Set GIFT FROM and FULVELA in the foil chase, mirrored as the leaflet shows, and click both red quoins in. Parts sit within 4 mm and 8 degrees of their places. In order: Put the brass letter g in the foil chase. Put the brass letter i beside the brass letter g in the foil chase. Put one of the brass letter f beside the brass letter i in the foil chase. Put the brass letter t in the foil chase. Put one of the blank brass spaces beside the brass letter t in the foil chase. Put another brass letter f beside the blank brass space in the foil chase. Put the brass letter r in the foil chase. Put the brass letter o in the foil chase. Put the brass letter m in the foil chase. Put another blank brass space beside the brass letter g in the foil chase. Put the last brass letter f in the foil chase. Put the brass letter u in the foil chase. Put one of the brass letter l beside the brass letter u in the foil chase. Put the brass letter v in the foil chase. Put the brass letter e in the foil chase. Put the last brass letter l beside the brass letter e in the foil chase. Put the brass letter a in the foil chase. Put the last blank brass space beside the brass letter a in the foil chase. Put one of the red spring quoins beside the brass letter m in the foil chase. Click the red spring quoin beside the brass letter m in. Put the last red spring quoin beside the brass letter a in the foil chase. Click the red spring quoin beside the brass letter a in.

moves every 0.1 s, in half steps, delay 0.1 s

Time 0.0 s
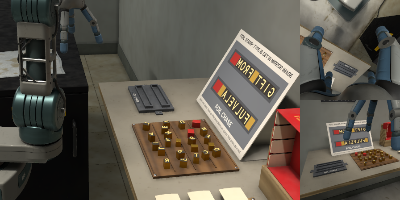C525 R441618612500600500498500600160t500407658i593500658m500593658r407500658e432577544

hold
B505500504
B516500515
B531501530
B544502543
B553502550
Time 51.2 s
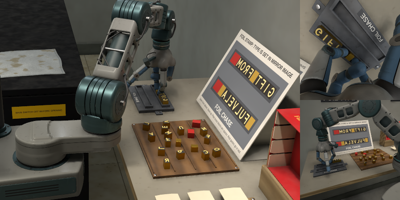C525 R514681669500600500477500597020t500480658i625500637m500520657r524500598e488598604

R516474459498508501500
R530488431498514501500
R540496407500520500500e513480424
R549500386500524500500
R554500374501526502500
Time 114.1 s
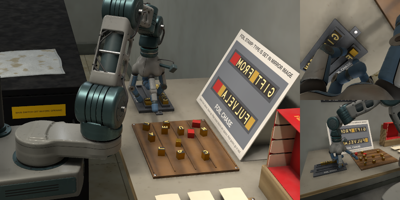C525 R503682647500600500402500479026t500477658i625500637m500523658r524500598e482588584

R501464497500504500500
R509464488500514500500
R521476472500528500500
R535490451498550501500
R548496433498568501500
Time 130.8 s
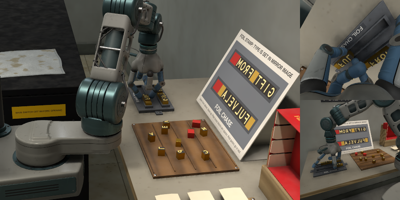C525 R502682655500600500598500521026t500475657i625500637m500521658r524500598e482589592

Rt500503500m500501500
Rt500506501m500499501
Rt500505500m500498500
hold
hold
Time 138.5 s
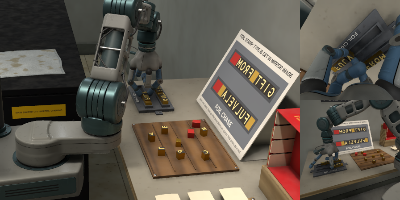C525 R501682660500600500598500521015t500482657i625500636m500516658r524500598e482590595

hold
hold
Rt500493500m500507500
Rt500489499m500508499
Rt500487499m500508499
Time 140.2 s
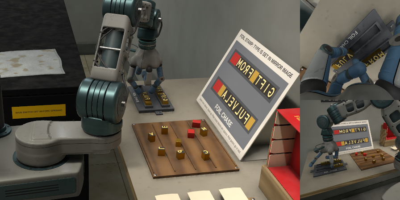C525 R501678659500600500598500521025t500478657i625500636m500522658r524500598e482589593

R516488439500504500500
R521496418500508500500
R526500401498510501500
R527500392498510501500
R530500388500508500500
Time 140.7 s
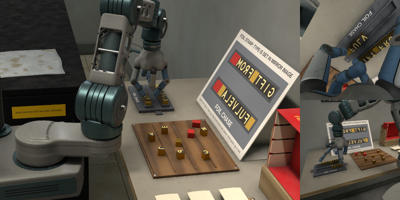C525 R506675642500600500599500516025t500478657i625500636m500522658r524500598e482584579

R529500386500508500500
R528500389498510501500
R527500392498510501500
R526506401498508501500
R523512417498508501500
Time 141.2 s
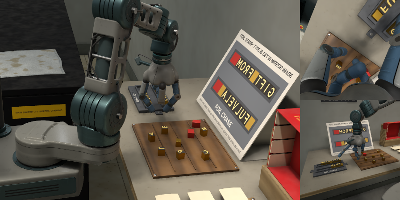C525 R513675612500600501600500507025t500478657i625500636m500522658r524500598e479579556

R517514443
R510512465
R504506482500502500500
R502502495
hold
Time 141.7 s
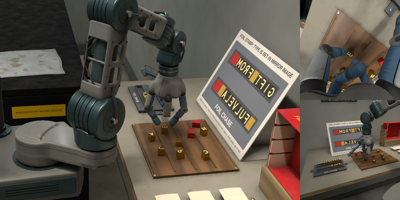C525 R517678598500600500600500503025t500478657i625500636m500522658r524500598e477578548

hold
hold
R500512500
R498524501500498500500
R498526501
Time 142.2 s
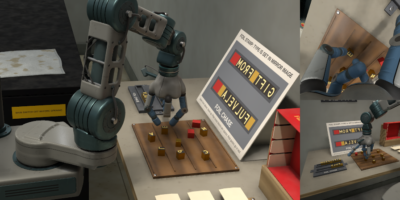C525 R517679598500600500600500503025t500478657i625500636m500522658r524500598e478579548

R500516500
R500508500
hold
R500500500
hold
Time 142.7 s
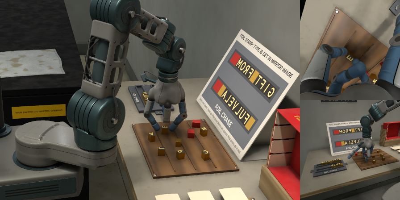C525 R517683598500600500600500504025t500478657i625500636m500522658r524500598e479579550

Rt500505500m500494500
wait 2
Rm500497500
Rt500502500m500495499
Rm500493498
Rt500503499m500492497
Rt500504498m500491496
Rt500505497m500491495
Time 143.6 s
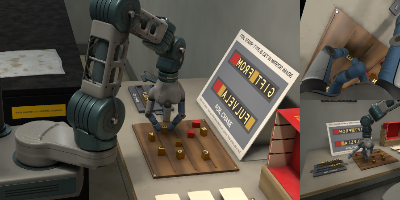C525 R517683598500600500600500504016t500481658i625500636m500517658r524500598e479579550

Rm500491494
hold
hold
hold
R500476500
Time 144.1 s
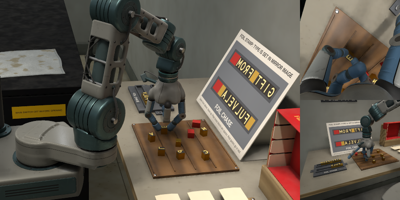C525 R517683598500600500600500504015t500481658i625500636m500516657r524500598e479579550

R499454503
R496454518
R491468537500498500500
R484484566498494501500
R477494588498492501500
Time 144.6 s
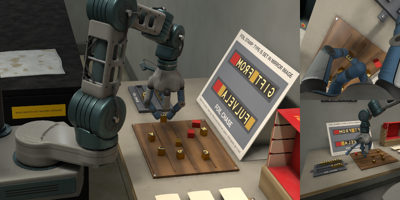C525 R515674604500600501600500505015t500481658i625500636m500516657r524500598e477578549

R473500608500492500500
R470500617500492500500e516518580
R468500620500490500500e515522585
R468500620502490499500
R469500622502490499500
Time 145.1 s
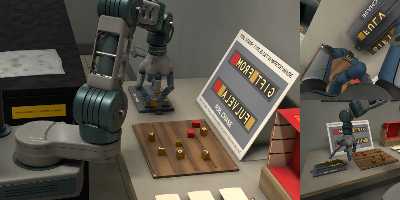C525 R508674633499600499599501513015t500481658i625500636m500516657r524500598e481582569

R470502619502492499500
R474504606502492499500
R477506588502494499500
R485506563502496499500
R490508540
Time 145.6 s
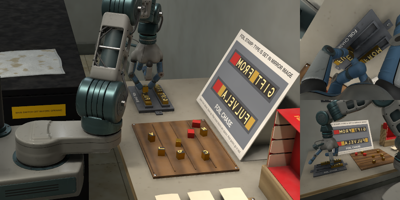C525 R501675661500600499598500520015t500481658i625500636m500516657r524500598e482588593

R495516516502498499500
R497522504
R502516499
R502506499
hold
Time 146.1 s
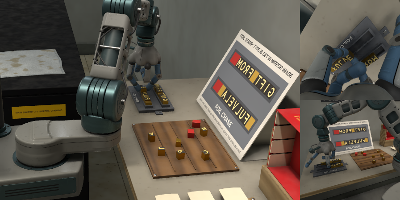C525 R500679664500600500598500521015t500481658i625500636m500516657r524500598e481591598

hold
hold
R500502500
R497504499
R497508499
R500510500
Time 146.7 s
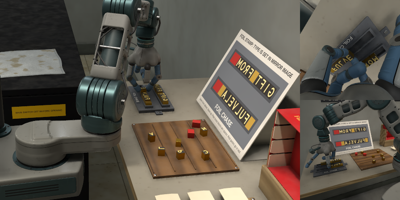C525 R500679664500600500598500521015t500481658i625500636m500516657r524500598e481591598

R502510499
R503508496
R502506495
R502504495
hold
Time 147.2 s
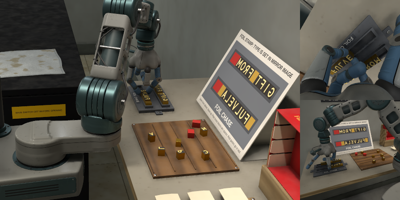C525 R500682663500600500598500521015t500481658i625500636m500516657r524500598e482591598

hold
hold
Rt500493500m500508499
Rt500489499
Rt500487499m500508499
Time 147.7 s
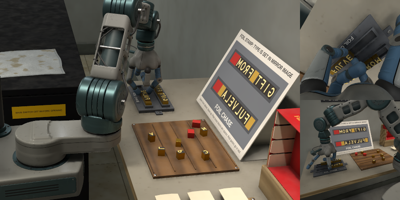C525 R500682663500600500598500521017t500480657i625500636m500517656r524500598e482591598

Rt500498500m500505501
Rt500505501m500501501
Rt500507501m500499502
Rt500505500m500498501
hold
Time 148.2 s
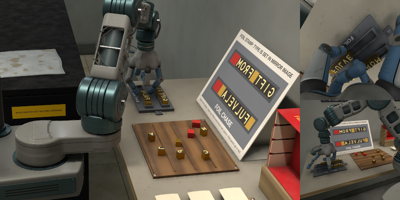C525 R500682663500600500598500521028t500476658i625500636m500524657r524500598e482591598

hold
R500480500
R500464496
R503464480
R505476459498502501500
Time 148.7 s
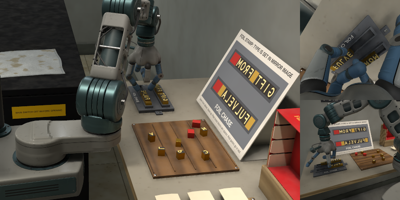C525 R500677663500600500598500521026t500477657i625500636m500523657r524500598e481590597

R510488431498504501500
R514496405500506500500
R517498386500506500500
R518500374500508500500
R517500372498508501500
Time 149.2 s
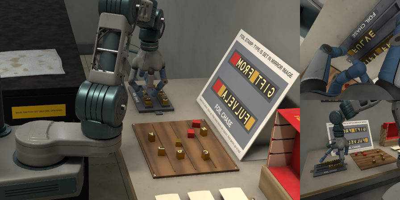C525 R503675640500600500599499517026t500477657i625500636m500522657r524500598e481583579

R518500371498508501500
R518500371498508501500
R517500370498508501500
R517498370498508501500
R518498371498508501500
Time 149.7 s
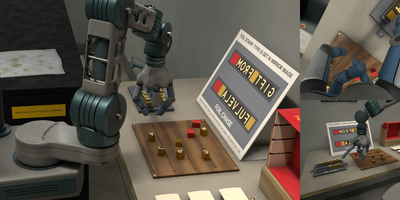C525 R508675605500600500600500509026t500477657i625500636m500522657r524500598e476578552

R518500371498508501500
R518502374498508501500
R516506388498506501500
R513512406498506501500
R509514433
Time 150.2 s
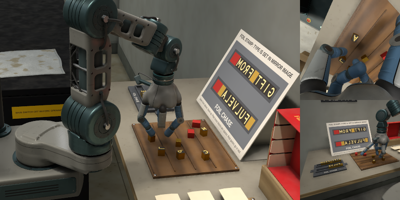C525 R512676573500600500600500503026t500477657i625500636m500522657r524500598e466577531

R506512458
R503506480499502498500
hold
R500500500
hold
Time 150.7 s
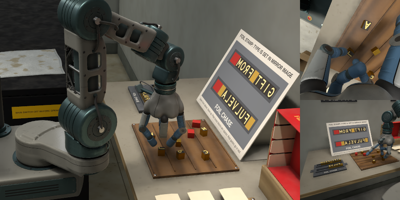C525 R513678565500600500600500501026t500477657i625500636m500522657r524500598e463577527

R501502502
R500512500
R500524500
R500524500e518502504
R500516500
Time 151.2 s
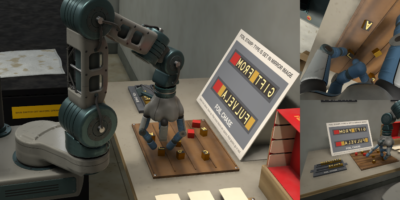C525 R513681565500600500600500501026t500477657i625500636m500522657r524500598e465577528

R499508498
hold
hold
hold
hold
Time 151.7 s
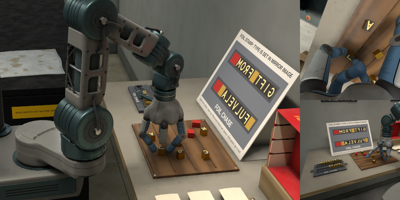C525 R513683565500600500600500501026t500477657i625500636m500522657r524500598e466577528

hold
Rt500505500m500493500
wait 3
Rt500502500m500495499
Rt500503499m500494499
Rt500504499m500493498
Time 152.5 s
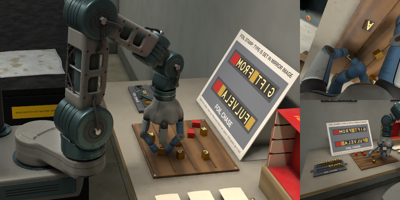C525 R513683565500600500600500501016t500481658i625500636m500517658r524500598e466577528

Rm500492497
Rt500505498m500492496
Rt500506497m500491495
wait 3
R500476500
R499454503
R497454520500498500500
R494468542
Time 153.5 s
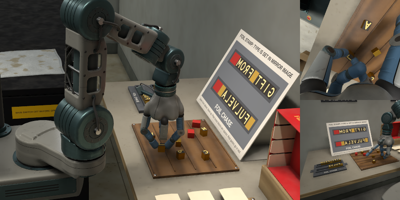C525 R513678565500600500600500501015t500482658i625500636m500516658r524500598e464577527

R491484576500496500500
R486494599500494500500
R483500619501492502500
R483500630501492502500
R481500636500492500500
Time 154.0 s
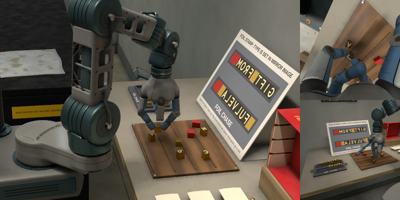C525 R510674586500600500600500505015t500482658i625500636m500516658r524500598e470577536

R481500636500492500500
R480500634502492499500
R480500634502492499500
R480500634502492499500
R481500636502490499500
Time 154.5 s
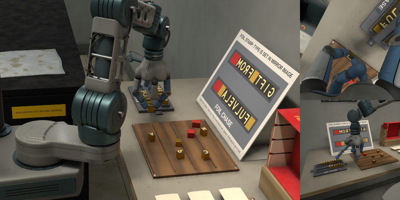C525 R505674622500600499599500512015t500482658i625500636m500516658r524500598e479580562

R483500635502490499500
R483500630502492499500e508538605
R483502619502494499500
R485506597502494499500
R490506569
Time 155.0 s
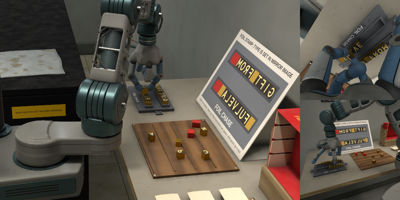C525 R501674657500600499598500520015t500482658i625500636m500516658r524500598e481588591

R496508543503496501500
R499516519
R500524504
R500518500
hold
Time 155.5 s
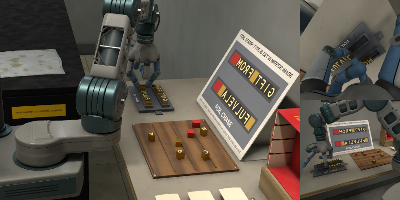C525 R499678668499600500597501523015t500482658i625500636m500516658r524500598e481592601

hold
hold
R500502500
R500504500
R500508500
R500510500
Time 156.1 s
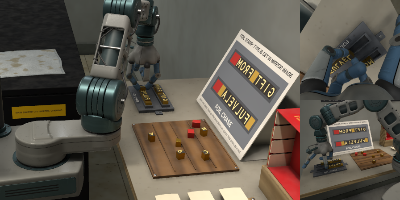C525 R499679668500600500597500523015t500482658i625500636m500516658r524500598e481593601

R501510497
R500508496
R502506495
hold
R501500497
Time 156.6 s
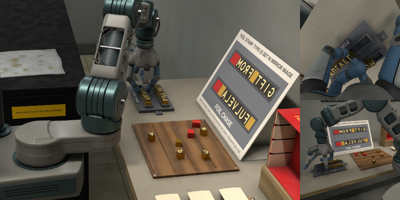C525 R499682667500600500597500523015t500482658i625500636m500516658r524500598e482593601

hold
hold
hold
Rt500493500m500507500
Rt500489499m500508499
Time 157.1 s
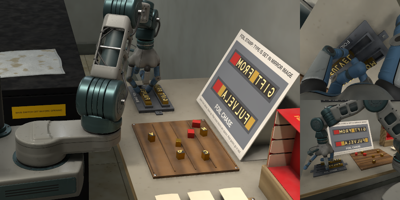C525 R499682667500600500597500523015t500482658i625500636m500516658r524500598e482593601

Rt500487499m500508499
Rt500497500m500504500
Rt500504501m500500501
Rt500507501
Rt500505500m500498500
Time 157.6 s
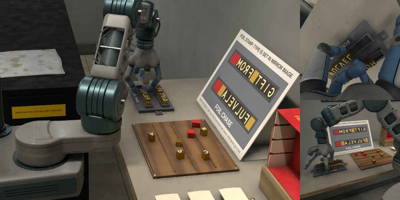C525 R499682667500600500597500523030t500474658i625500636m500524658r524500598e482593601

hold
hold
R500482500
R500466496500502500500
R501466481500510500500
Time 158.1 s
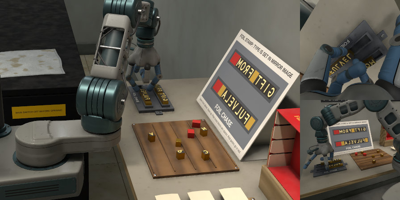C525 R499679667500600500597500522026t500477657i625500636m500522657r524500598e482592601

R504476461500520500500
R506488433500532500500
R509496408500544500500
R510498390498552501500
R512498380498558501500
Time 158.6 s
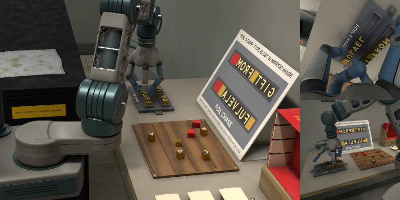C525 R501675651500600501600500495026t500477657i625500636m500522657r524500598e481586588

R511500375498560501500
R510500373498560501500
R510500376498560501500
R511500378500560500500
R511500375498560501500
